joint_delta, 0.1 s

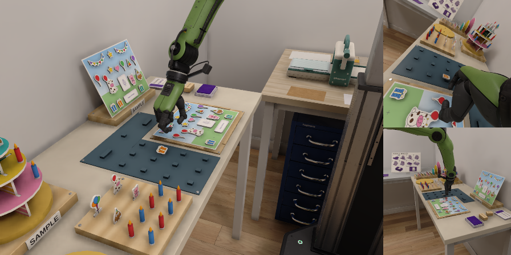R joints -58 72 70 15 87, 187 -604 37, -9 10 -99, 96 -25 -11, 17, tips 17 25 106, 17 69 108, 7 43 74, -10 40 66. Torso joints 820. Base. Camera 917 -229 522, -79 -35 -51, -40 92 -1

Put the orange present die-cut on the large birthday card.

R524502547358540499t500500500i500499500m500500500r500500500
